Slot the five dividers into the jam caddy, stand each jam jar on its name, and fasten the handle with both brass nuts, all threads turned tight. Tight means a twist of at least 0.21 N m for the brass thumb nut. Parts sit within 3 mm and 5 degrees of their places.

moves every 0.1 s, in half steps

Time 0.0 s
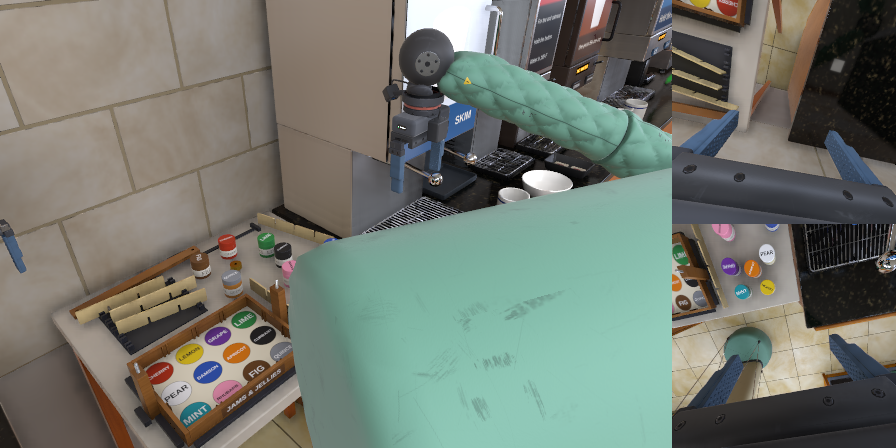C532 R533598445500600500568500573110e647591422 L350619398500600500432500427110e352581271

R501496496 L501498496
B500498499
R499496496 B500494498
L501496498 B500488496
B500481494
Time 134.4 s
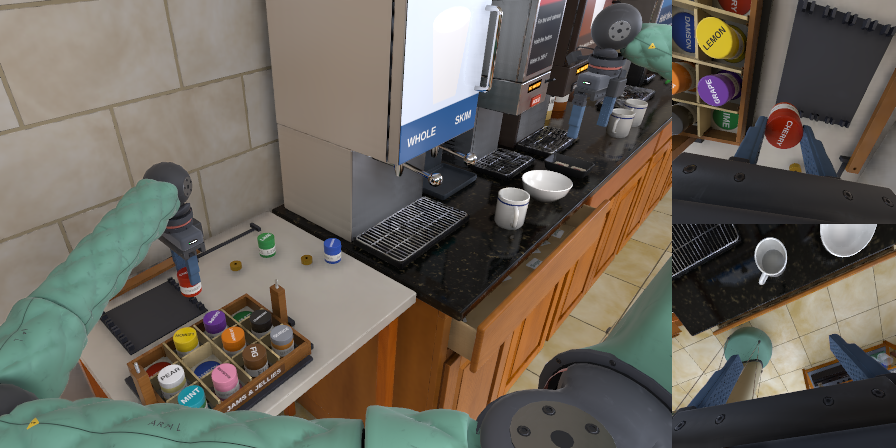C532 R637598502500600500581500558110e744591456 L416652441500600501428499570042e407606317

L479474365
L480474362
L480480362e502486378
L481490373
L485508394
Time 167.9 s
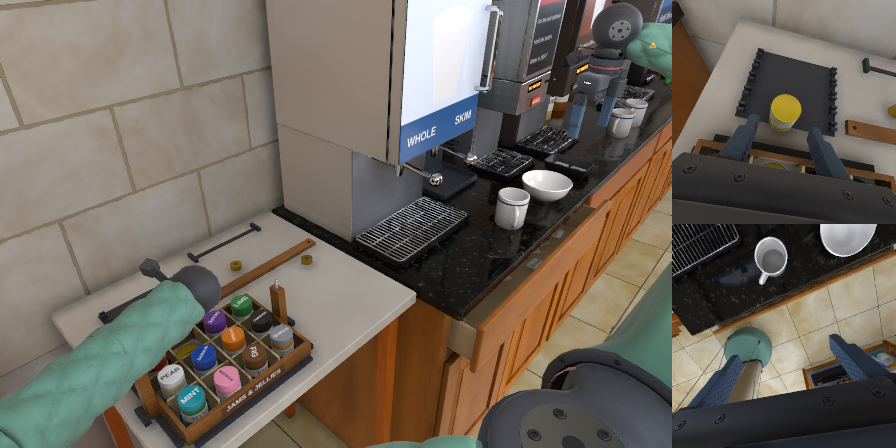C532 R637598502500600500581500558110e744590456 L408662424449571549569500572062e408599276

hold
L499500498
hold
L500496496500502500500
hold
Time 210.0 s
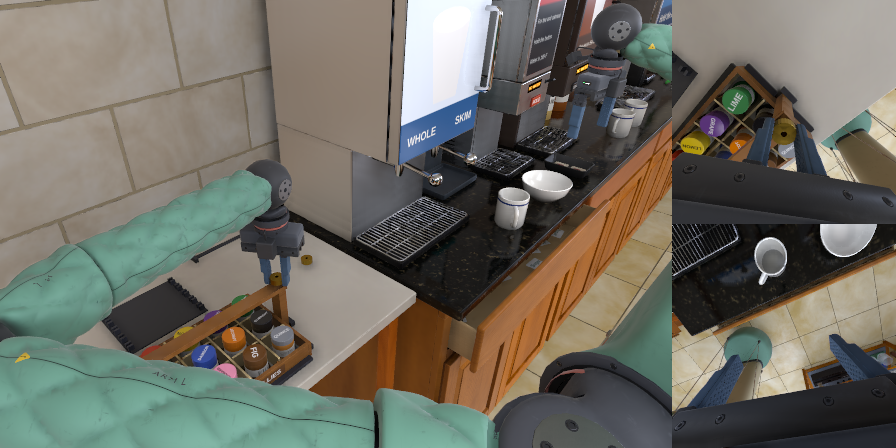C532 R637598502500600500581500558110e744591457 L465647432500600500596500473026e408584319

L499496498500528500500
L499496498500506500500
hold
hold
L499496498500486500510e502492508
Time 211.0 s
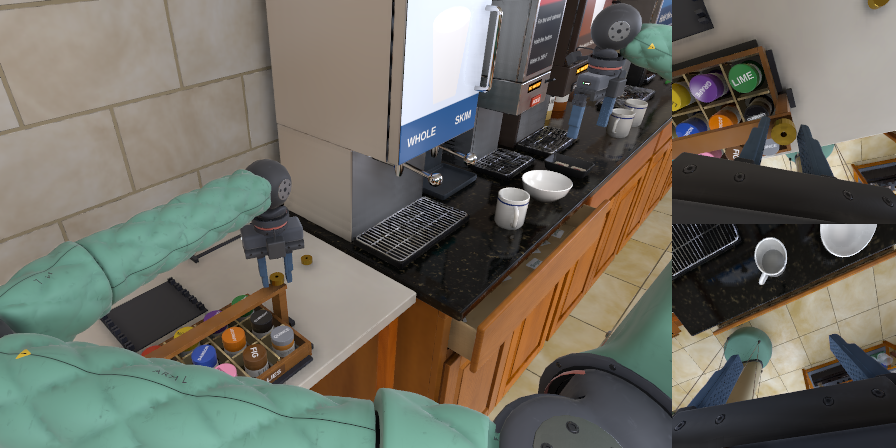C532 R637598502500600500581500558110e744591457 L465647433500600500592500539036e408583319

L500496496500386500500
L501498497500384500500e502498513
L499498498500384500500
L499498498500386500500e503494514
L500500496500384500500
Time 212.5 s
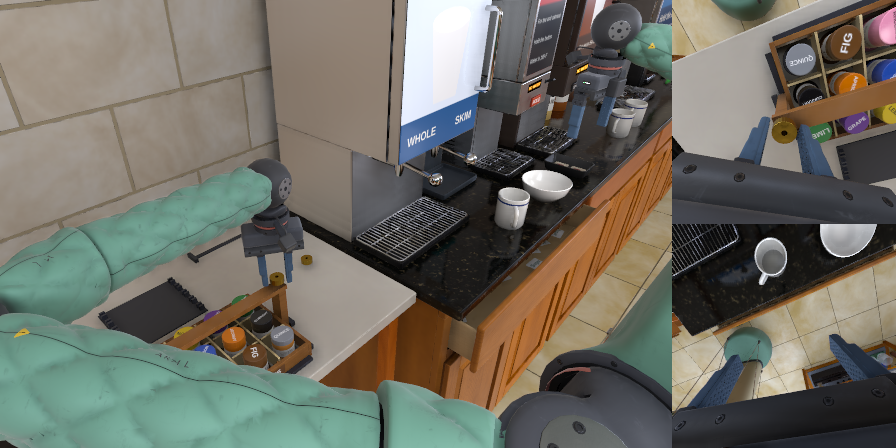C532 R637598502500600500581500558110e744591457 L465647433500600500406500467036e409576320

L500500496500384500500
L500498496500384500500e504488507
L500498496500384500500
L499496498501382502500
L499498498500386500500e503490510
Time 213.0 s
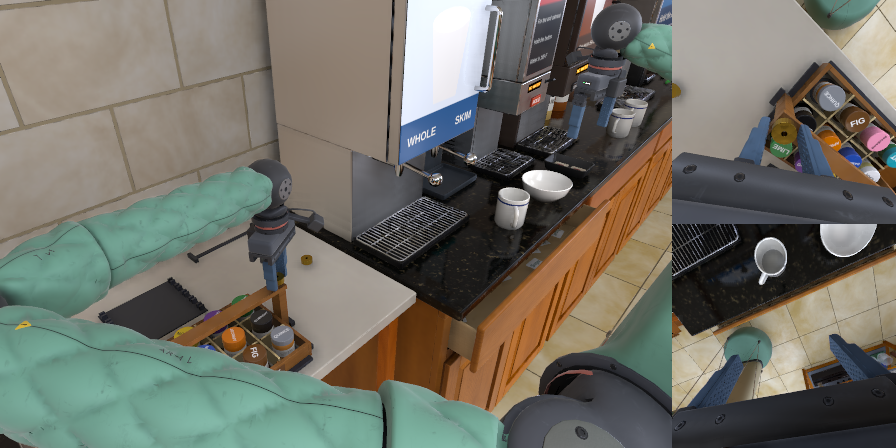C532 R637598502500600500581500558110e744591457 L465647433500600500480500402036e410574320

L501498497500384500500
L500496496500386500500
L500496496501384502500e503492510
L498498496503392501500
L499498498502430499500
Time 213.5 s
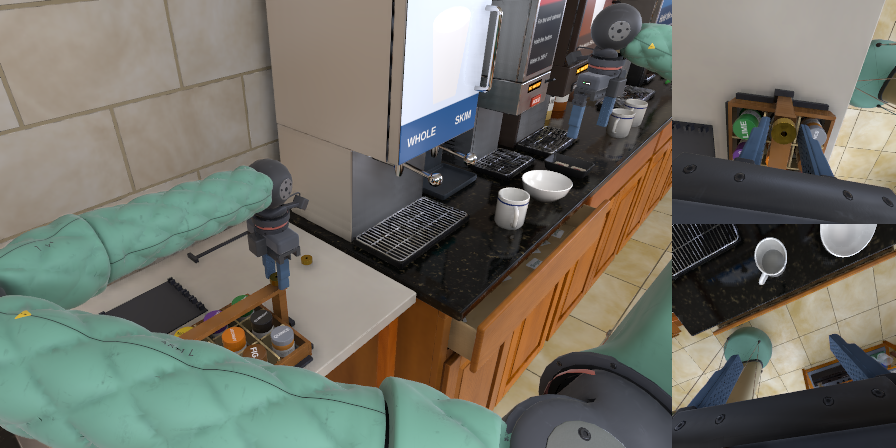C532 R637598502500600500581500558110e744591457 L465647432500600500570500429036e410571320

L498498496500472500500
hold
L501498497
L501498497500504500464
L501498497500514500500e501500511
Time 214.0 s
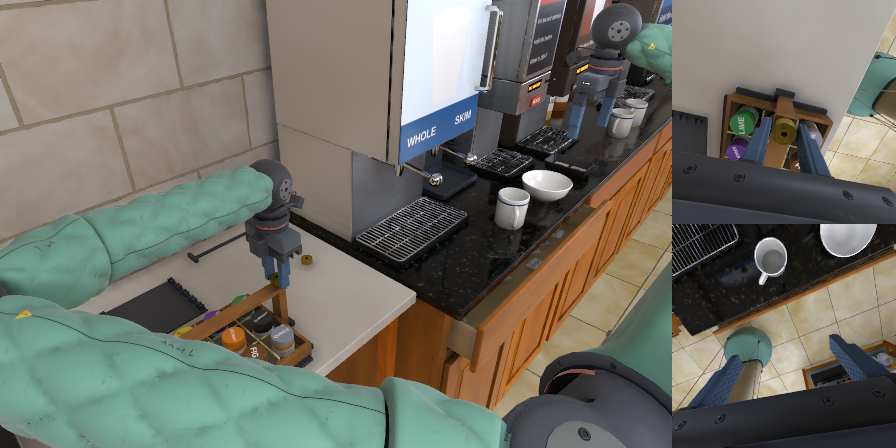C532 R637598502500600500581500558110e744591457 L465647432500600500572500431028e410571320

L498498496500530500500
L498498496500564500500
L498498496500596500500e500510509
L498498496500614500500
L499498498500614500500e499514512
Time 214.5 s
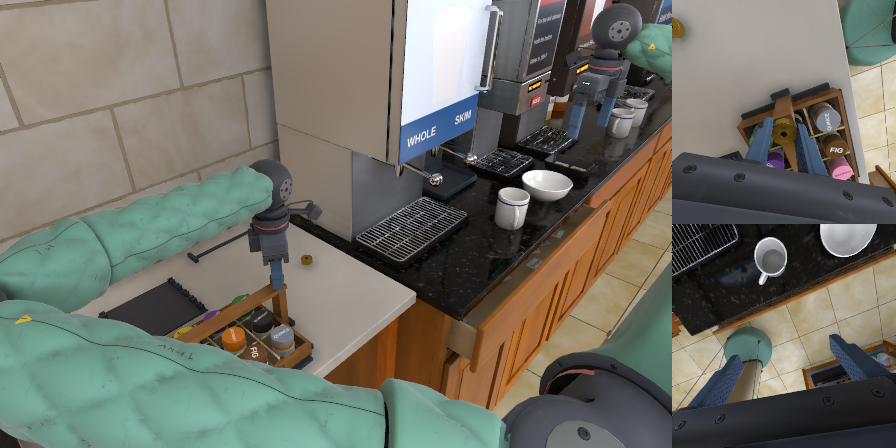C532 R637598502500600500581500558110e744591457 L465647432499600500510500400028e410572320

L499498498499616498500
L499498498500616500500e500512513
L499498498500614500500
L499498498500618500500e501506511
L499498498500614500500
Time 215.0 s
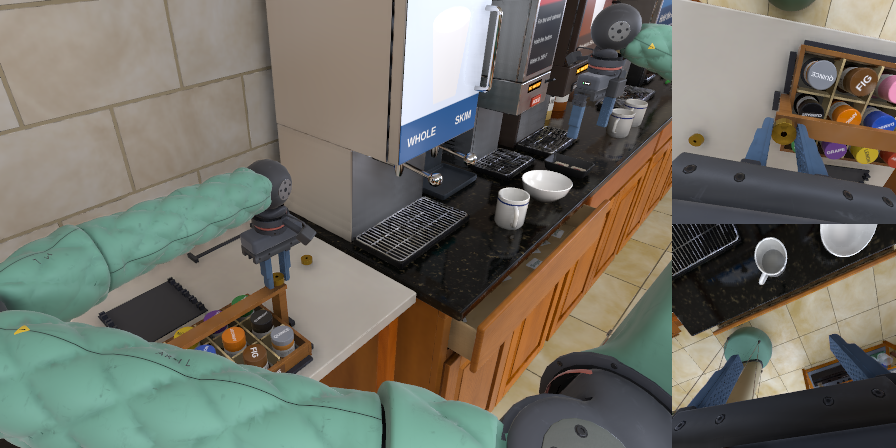C532 R637598502500600500581500558110e744591457 L465647432500600500419500441028e409575320

L499498498500614500500
L499498498500614500500e500514513
L499498498500616500500
L499496498500614500500e500506509
L499496498500618500500
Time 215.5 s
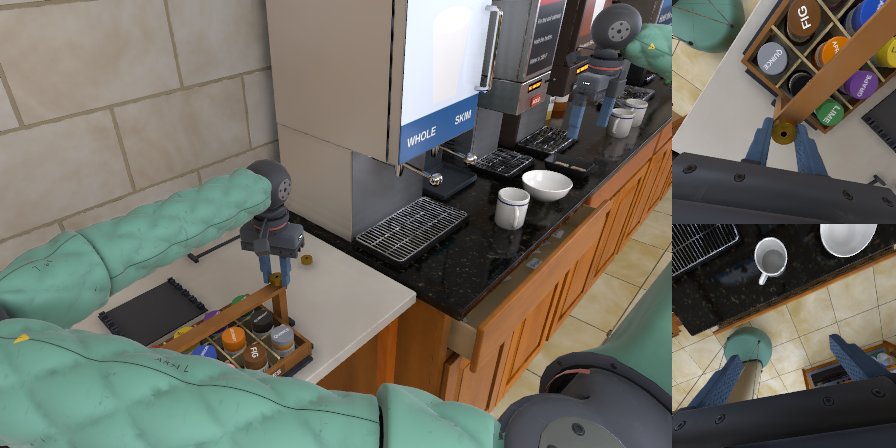C532 R637598502500600500581500558110e744591457 L465647432500600500407500538028e409578319

L499496498500616500500e500506509
L499496498500614500500
L499496498500616500500
L501496497500616500500e501508511
L501496497500616500500
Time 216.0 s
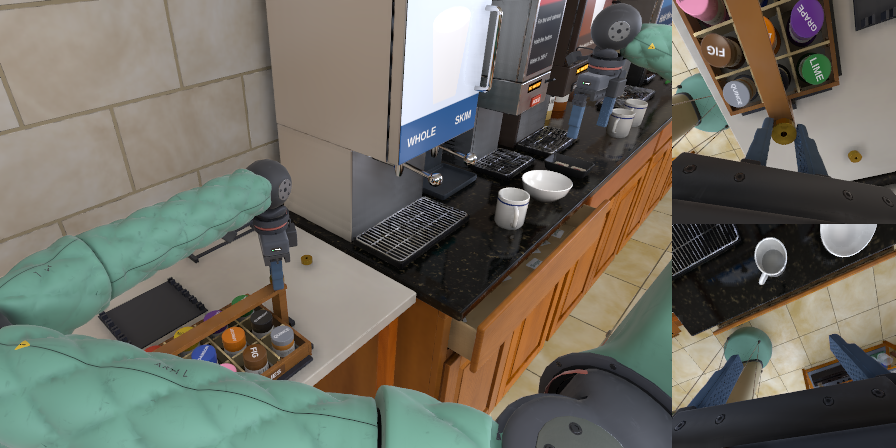C532 R637598502500600500581500558110e744591457 L465647432500600500484500599028e409580319

L501496497500616500500
L501496497500616500500e499512512
L501496497500614500500
L501496497500616500500e501506511
L501496497500616500500
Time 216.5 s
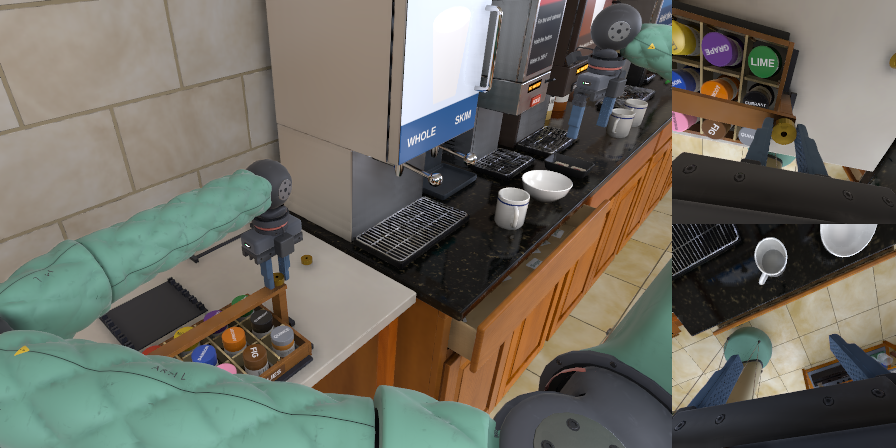C532 R637598502500600500581500558110e744591456 L465647432500600500577500564028e408582320

L501496497500614500500e501510511
L500496496500616500500
L500496496500618500500e502508513
L500496496500608500500
L500496496500568500500
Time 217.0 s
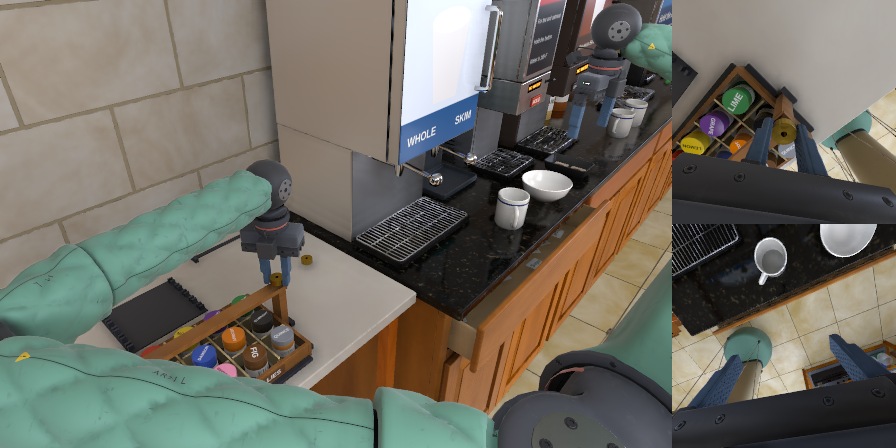C532 R637598502500600500581500558110e744591456 L465647433500600500596500473028e408584319

L500496496500528500500
L498496496500506500500
hold
hold
L498496496500486500510e503492510
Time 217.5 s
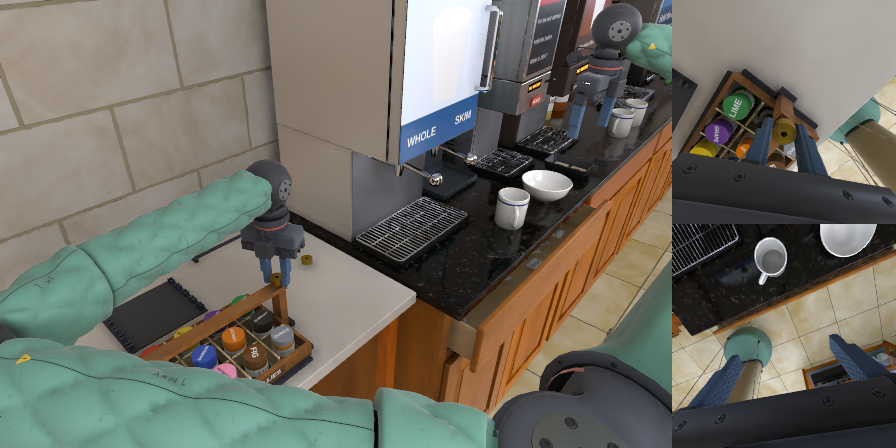C532 R637598502500600500581500558110e744591456 L465647433500600500595500468028e408584319

L498496496500468500508
L500496496500434500500
L501496497500404500500e502500513
L499498498500388500500
L499498498500384500500e503490510
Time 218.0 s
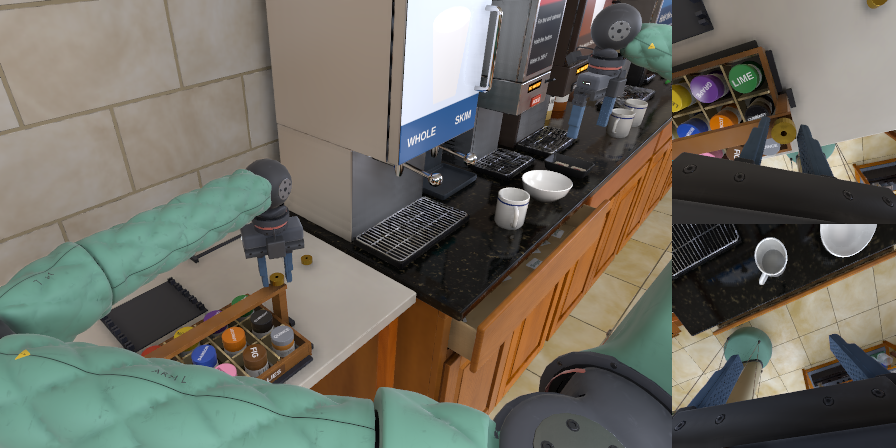C532 R637598502500600500581500558110e744591457 L465647433500600500592500539036e408583319

L500498496500384500500
L501496497500384500500
L501498497500386500500e502496513
L498498496500384500500
L498496496500384500500e503492510
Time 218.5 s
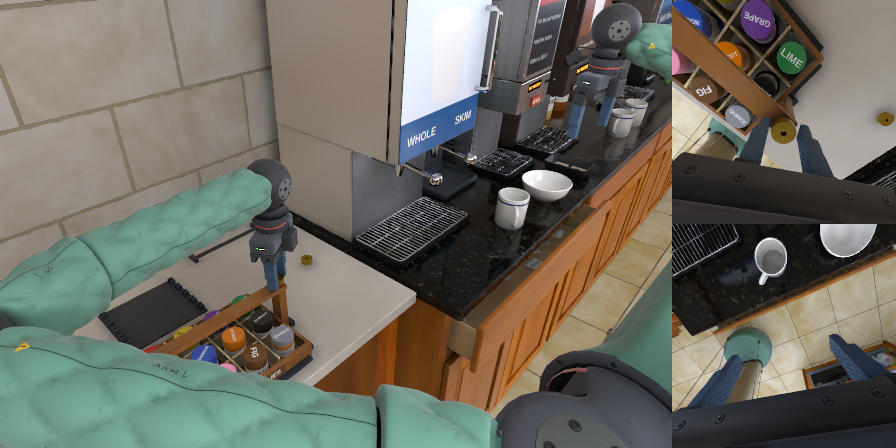C532 R637598502500600500581500558110e744591457 L465647432500600500514500599036e408581319

L500500496500386500500
L501498497500384500500e503490510
L501496497500386500500
L499496498500386500500
L498498496500386500500e503494510
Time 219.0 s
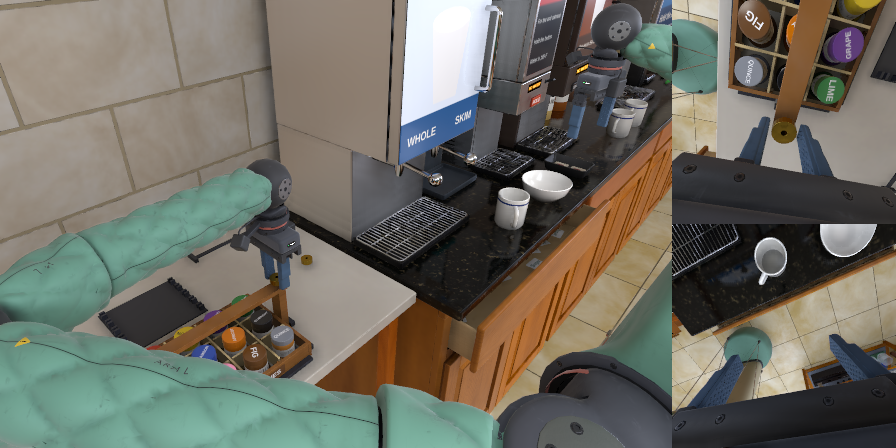C532 R637598502500600500581500558110e744591457 L465647432500600500423500563036e409579320

L498498496500384500500
L501498497500384500500
L501498497500384500500e504490512
L499496498500384500500
L499496498501386502500
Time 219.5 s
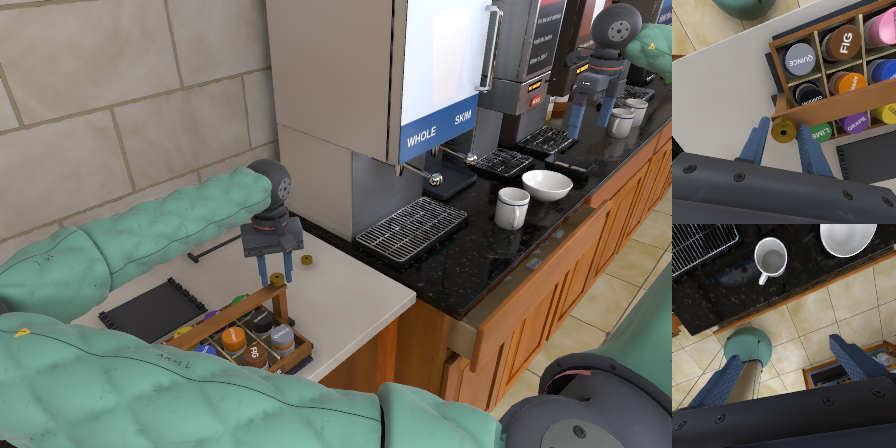C532 R637598502500600500581500558110e744591457 L465647433500600500406500467036e409576320

L500498496500384500500e503498514
L500498496500384500500
L501498497502384499500e504490512
L501500497500386500500
L499496498500386500500e504490512
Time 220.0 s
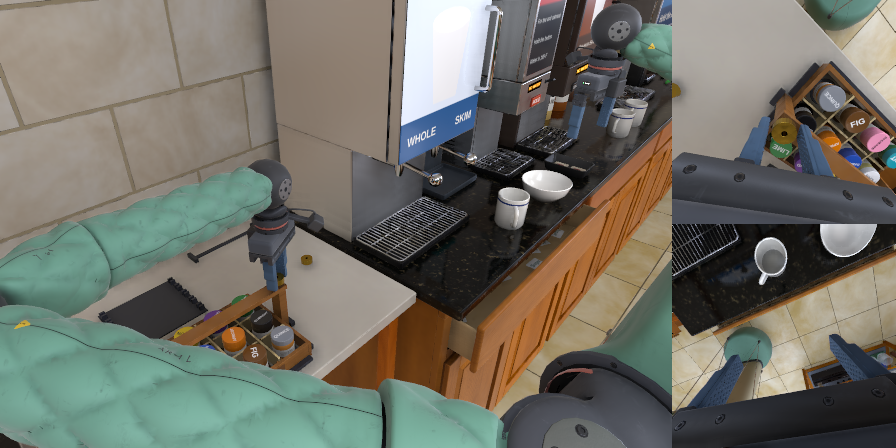C532 R637598502500600500581500558110e744591457 L465647433500600499480499402036e410574320

L498496496500386500500
L500496496501386502500e504488507
L500498496501384502500
L501498497500394500500e504490512
L499498498502432499500
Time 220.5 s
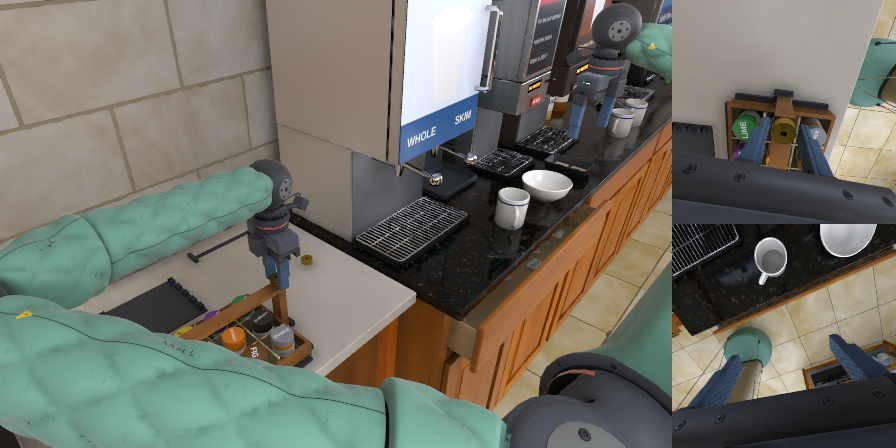C532 R637598502500600500581500558110e744591457 L465647432500600499570500428036e410571320

L499498498502470499500
L498498496
hold
hold
hold
L501498497500514500464
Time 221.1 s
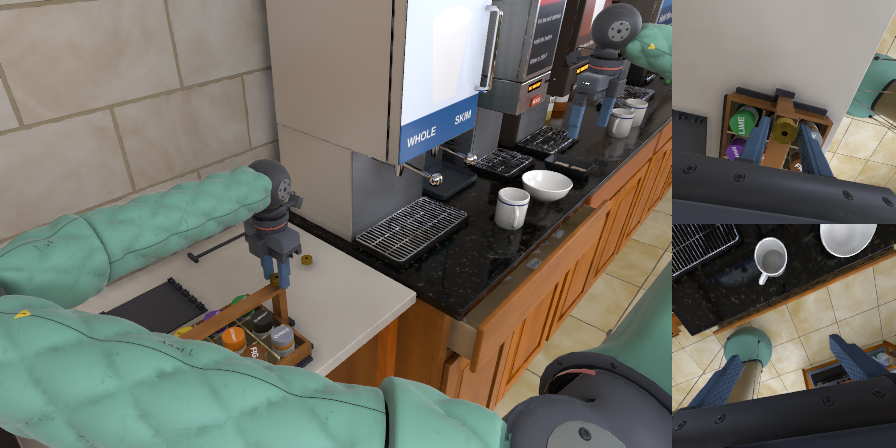C532 R637598502500600500581500558110e744591457 L465647433500600500574500432036e410570320

L501498497500532500500
L500498496500566500500e500506509
L498498496500596500500
L498498496500610500500
L498498496500616500500e498514510
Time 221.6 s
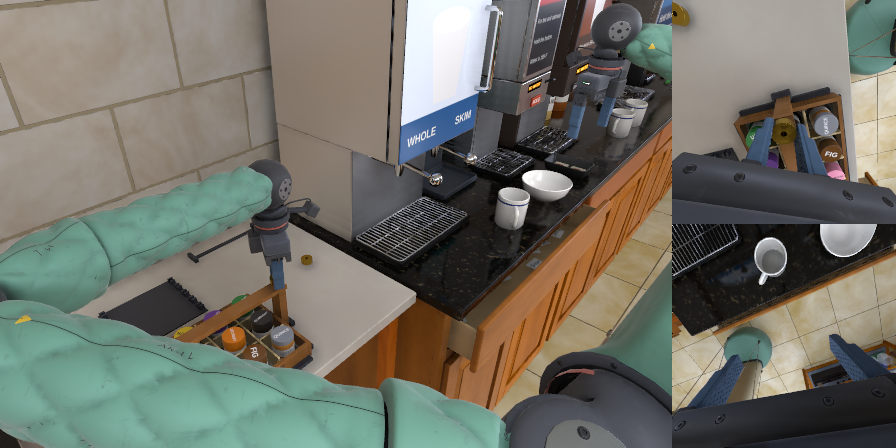C532 R637598502500600500581500558110e744591457 L465647432500600500519500402027e410573320

L498498496500614500500
L498498496500618500500e501508511
L499496498500618500500
L499496498500616500500
L499496498500616500500e499512512
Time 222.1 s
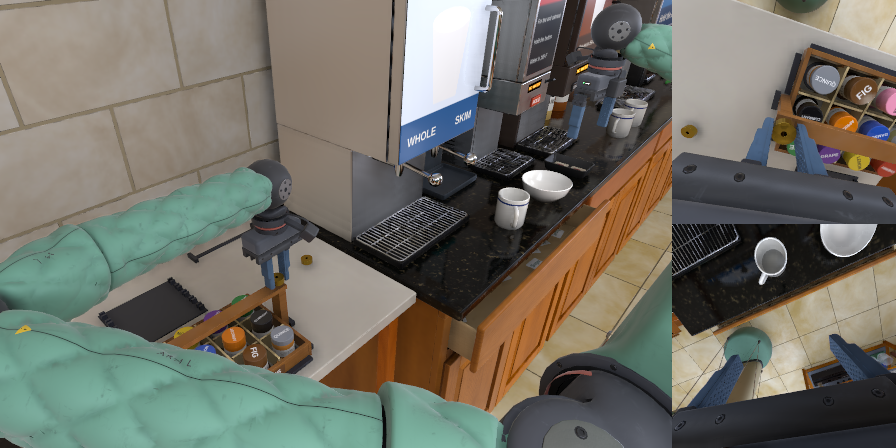C532 R637598502500600500581500558110e744591457 L465647432500600500426500432027e409575320

L499496498500616500500
L499496498500616500500e499510512
L499496498500616500500
L499496498500616500500e500508509
L499496498500618500500
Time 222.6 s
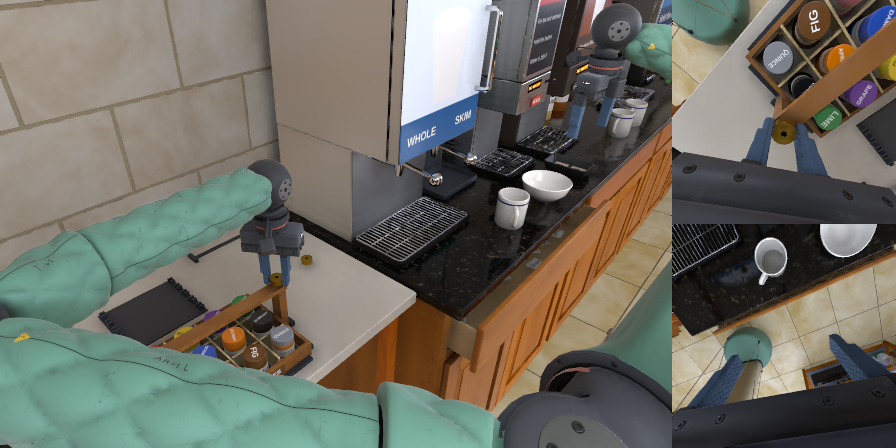C532 R637598502500600500581500558110e744591457 L465647432500600500404500527027e409578320

L499496498500616500500e500508509
L501496497500616500500
L501496497500618500500e500508509
L501496497499614498500
L501496497499614498500e500508509
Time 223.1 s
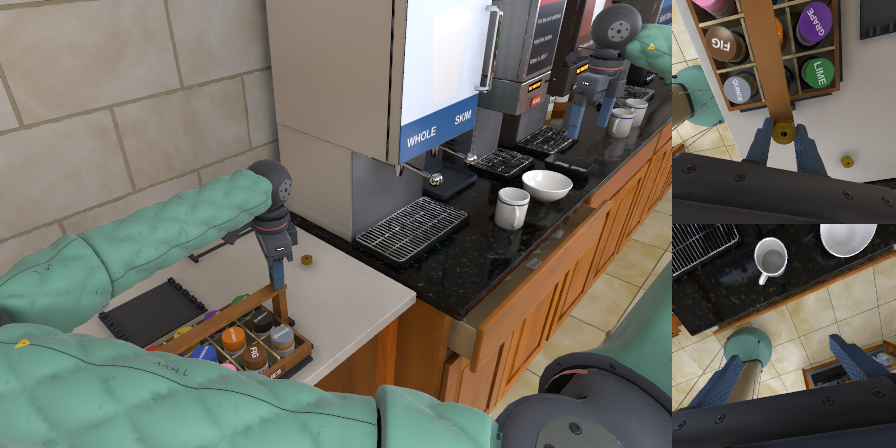C532 R637598502500600500581500558110e744591457 L465647432499600500474500597027e409580320

L501496497499616498500
L501496497500616500500e500506509
L501496497500616500500
L501496497500614500500
L501496497500614500500e499508507
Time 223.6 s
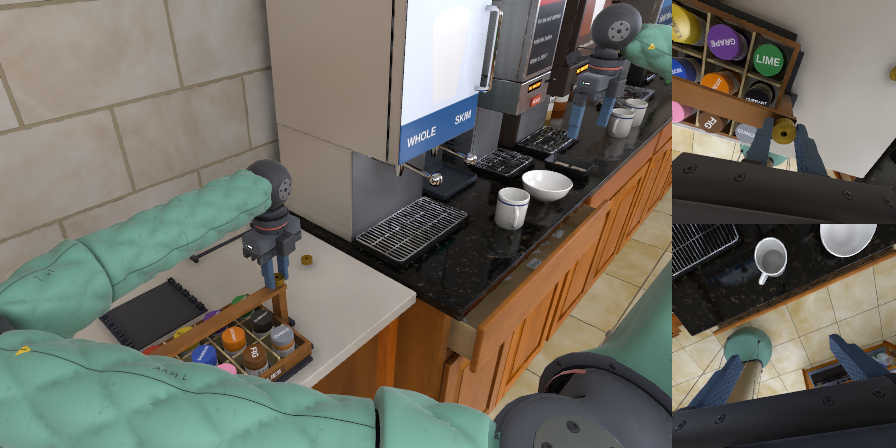C532 R637598502500600500581500558110e744591457 L465647433500600500569500572027e408582320

L500496496500616500500
L500496496500616500500e501510511
L500496496500614500500
L500496496500608500500e502508513
L500496496500570500500
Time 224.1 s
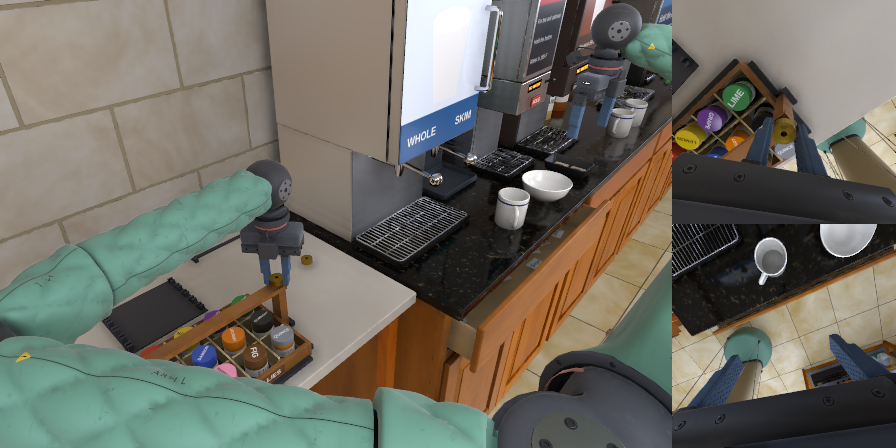C532 R637598502500600500581500558110e744591456 L465647433500600500598500480027e408584319

L500496496500528500500
hold
hold
L500496496500486500510
L500496496500468500509
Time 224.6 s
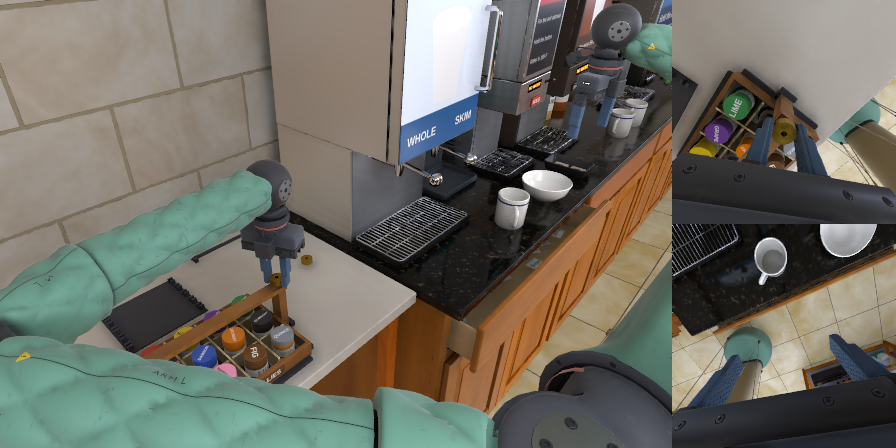C532 R637598502500600500581500558110e744591456 L465647433500600500595500470033e408584319

L500496496500434500500e502494508
L499498498500404500500
L499498498500388500500
L499498498500384500500e502498513
L498498496500384500500e502488508
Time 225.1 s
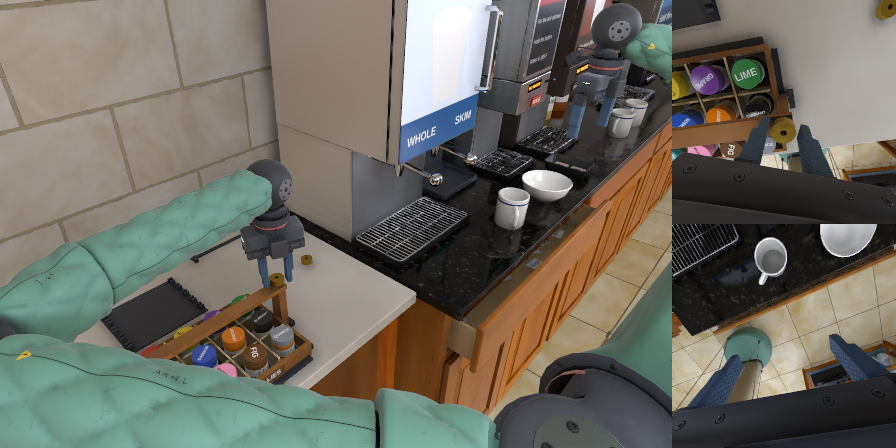C532 R637598502500600500581500558110e744591457 L465647432500600500587500548036e408583320

L498496496500384500500
L500498496500384500500
L501498497500384500500e501498511
L501498497500384500500
L499496498500386500500e503490510
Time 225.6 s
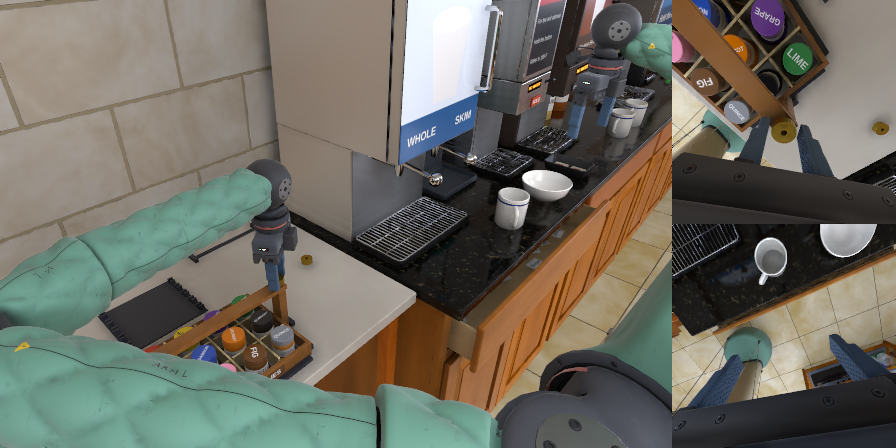C532 R637598502500600500581500558110e744591456 L465647433500600500503500600036e408580320

L500498496500386500500
L501496497501386502500e503492510
L501496497501384502500
L499498498500384500500e502490508
L498500496500386500500
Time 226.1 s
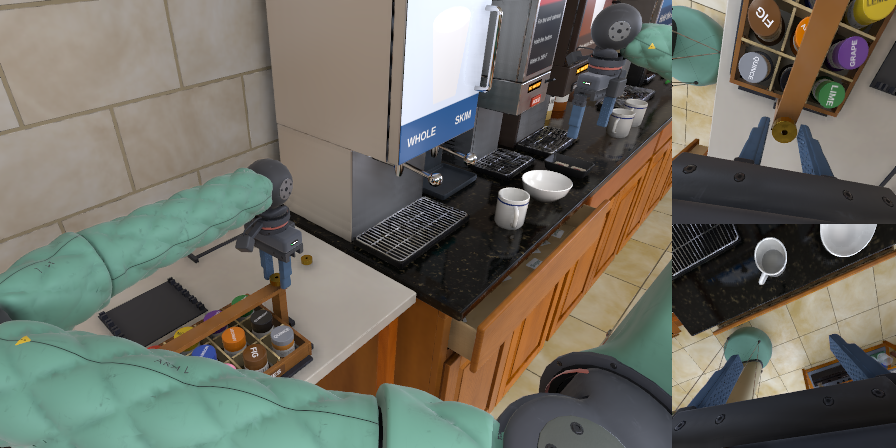C532 R637598502500600500581500558110e744591457 L465647432500600500416500555036e409578320

L498498496500386500500
L501496497502384499500e503494510
L501496497502384499500
L501496497500386500500e504488512
L500500496500384500500
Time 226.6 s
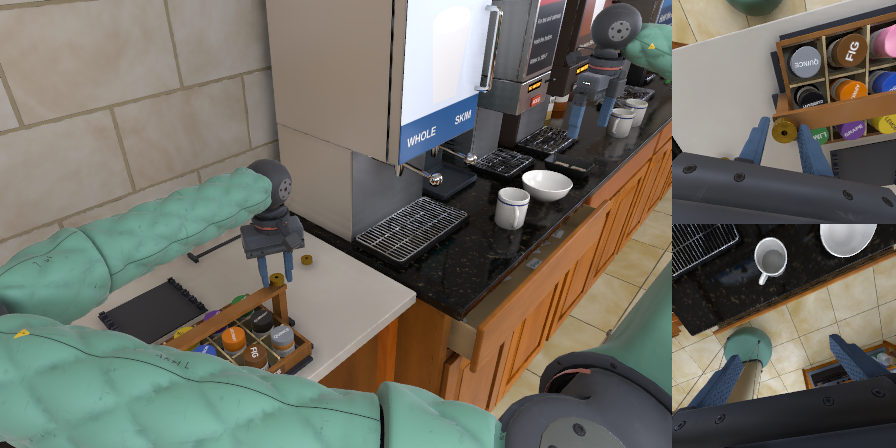C532 R637598502500600500581500558110e744591457 L465647432500600500410500457036e409576320

L499498498500384500500
L498498496500386500500e503492510
L498496496500386500500
L500496496500384500500e504490513
L501498497500382500500
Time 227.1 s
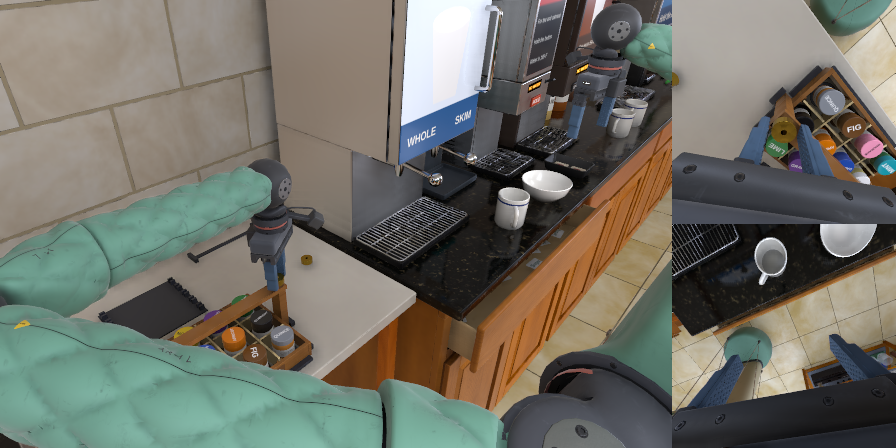C532 R637598502500600500581500558110e744591457 L465647432500600500489500401036e410573320

L501498497501384502500e504490512
L499498498501384502500
L499496498502394499500e504488507
L498498496502428499500
hold
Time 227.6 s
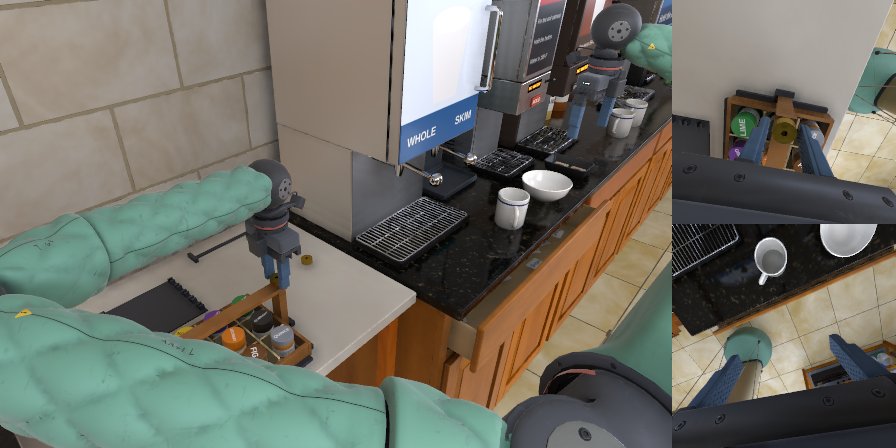C532 R637598502500600500581500558110e744591457 L465647433500600500572500431036e410570320

hold
L501496497500500500500
hold
hold
L498498496500514500464
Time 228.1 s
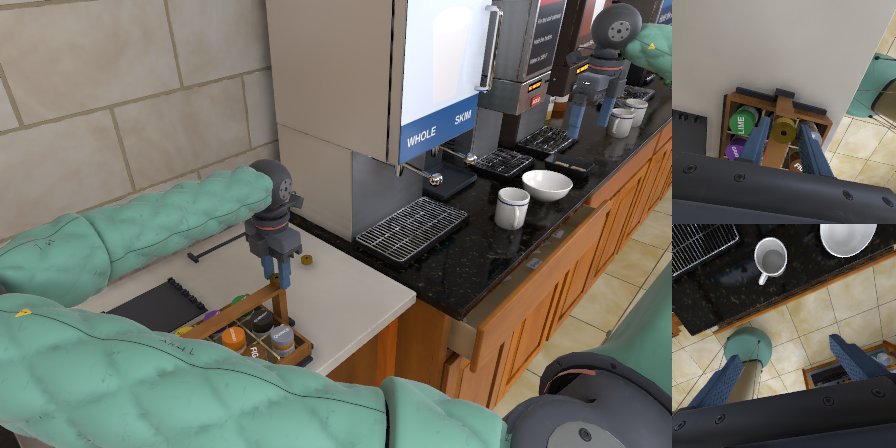C532 R637598502500600500581500558110e744591457 L465647433500600500574500432036e410570320

L498498496500532500500
L498498496500566500500
L501498497500596500500e499512512
L501498497500610500500
L501498497500614500500e499514512
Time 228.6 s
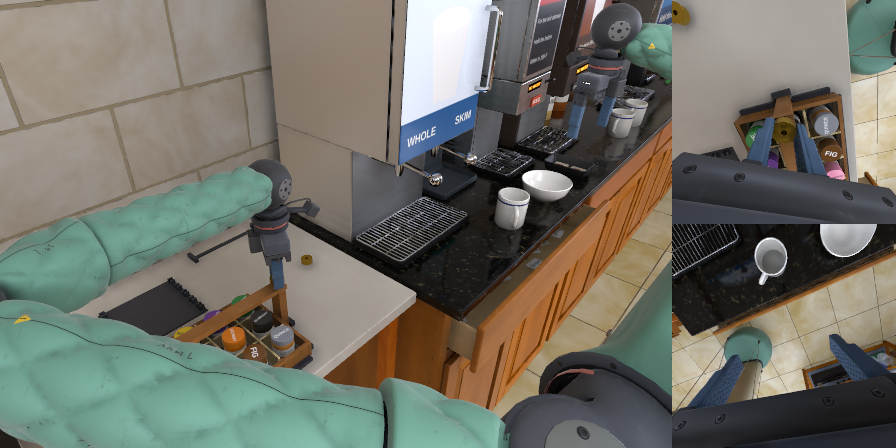C532 R637598502500600500581500558110e744591457 L465647432500600500520500402026e410572320

L501498497500616500500
L501498497500614500500e501508511
L501498497500614500500
L501498497500614500500
L500498496500618500500e500514513
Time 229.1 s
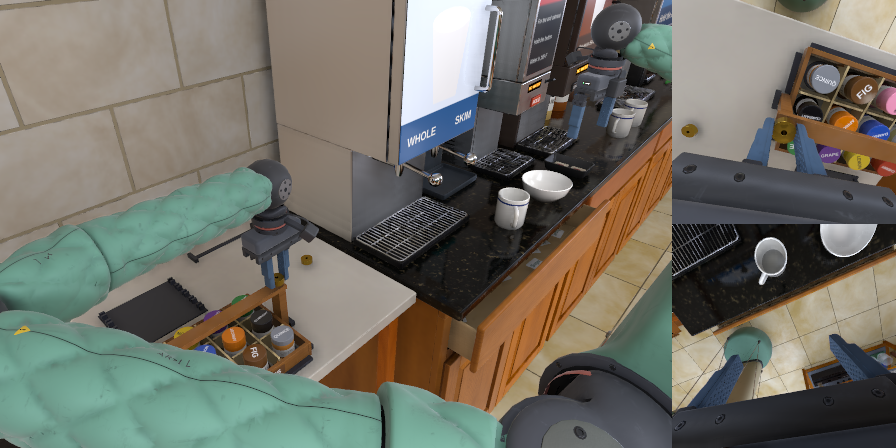C532 R637598502500600500581500558110e744591457 L465647432500600500426500432026e409576320

L500498496500616500500
L501498497500616500500e501506511
L501498497500614500500
L501498497500616500500
L501498497500614500500e500514513
